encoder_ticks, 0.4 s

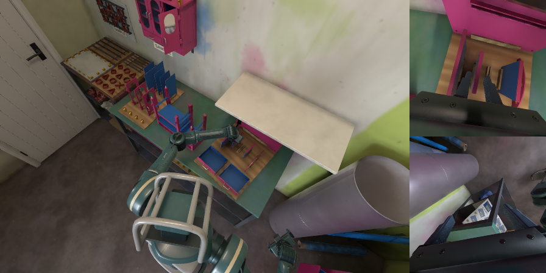R joints -48 52 44 135 59 -75 -54, 305 -420 89, 42 0 -91, -85 34 -39, 110. L joints 82 15 -83 61 62 -67 -139, 679 73 148, 49 -8 -87, -15 -99 0, 29. Torso joints 412. Base. Camera 10 -93 1234, 43 27 -86, 58 -82 3
1497,2645,2544,3585,2718,1189,1434,110,2983,2219,1104,2743,2755,1286,464,29,412,0,0,2048

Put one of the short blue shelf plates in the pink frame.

1497,2645,2545,3585,2718,1189,1434,110,2969,2196,1103,2692,2751,1312,441,29,412,0,0,2048
